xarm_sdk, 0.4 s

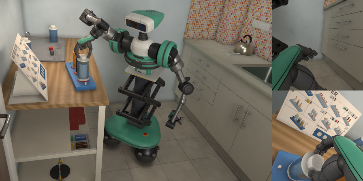R 556 -166 1038, 1 -1 -100, 62 -78 1, 42, tips 15 19 124, 24 74 125, 6 77 126, -10 42 56, -22 42 51. L -112 351 433, -77 31 -55, 60 63 -48, 96, tips 15 12 123, 21 -106 124, 4 -106 125, -13 -107 122, -28 -104 102. Base. Camera 1581 697 1532, -80 -38 -47, -48 87 12
right.set_servo_cartesian([555.8, -166.3, 1037.8, 179.3, -0.3, 38.4])
right.set_gripper_position(369)
right.move_thumb(15.1, 19.1, 124.4)
right.move_index(23.6, 74.1, 125.2)
right.move_middle(6.4, 77.4, 125.8)
right.move_ring(-10.4, 42.1, 55.9)
right.move_little(-22.2, 42.2, 50.9)
left.set_servo_cartesian([-112.0, 350.6, 432.7, -138.7, -42.9, 105.6])
left.set_gripper_position(850)
left.move_thumb(15.1, 12.0, 123.1)
left.move_index(21.1, -105.7, 124.2)
left.move_middle(4.0, -106.2, 125.3)
left.move_ring(-12.5, -106.9, 121.5)
left.move_little(-28.1, -104.4, 102.2)
base.move(0.0, 0.0, 0.0)

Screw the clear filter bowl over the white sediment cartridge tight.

right.set_servo_cartesian([552.2, -167.1, 1038.1, 179.6, 0.5, 88.8])
right.set_gripper_position(445)
right.move_thumb(15.1, 13.8, 124.4)
right.move_index(23.6, 79.1, 125.2)
right.move_middle(6.4, 79.3, 125.0)
right.move_ring(-10.4, 40.0, 64.4)
right.move_little(-21.9, 39.7, 55.6)
left.set_servo_cartesian([-112.2, 350.4, 433.0, -138.7, -42.9, 105.6])
